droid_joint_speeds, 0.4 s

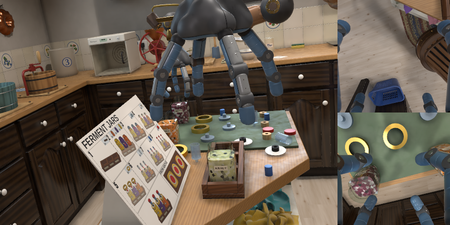R joints 31 24 15 72 -5 -96 -47, 560 -650 185, 0 2 -100, 100 4 0, 111, tips 0 -65 179, 65 0 179, 0 65 179, -65 0 179. L joints -12 27 10 89 -5 -116 90, 711 191 345, 0 0 -100, 0 -100 0, 195, tips 0 110 179, 110 0 179, 0 -110 179, -110 0 179. Torso joints 690. Base. Camera 912 736 491, -19 -94 -26, -96 24 -14

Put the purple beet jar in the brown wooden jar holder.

[0.36, 0.42, 0.02, -0.72, -0.11, 0.31, -0.30, 0.43, 0.000, 0.000, 0.000, 0.000, 0.000, 0.000, 0.000, 0.000, 0.000, 0.000, 0.000, 0.000, 0.00, 0.00, 0.00, 0.00, 0.00, 0.00, 0.00, 0.00, 0.000, 0.000, 0.000, 0.000, 0.000, 0.000, 0.000, 0.000, 0.000, 0.000, 0.000, 0.000, 0.000, 0.000, 0.000, 0.000]
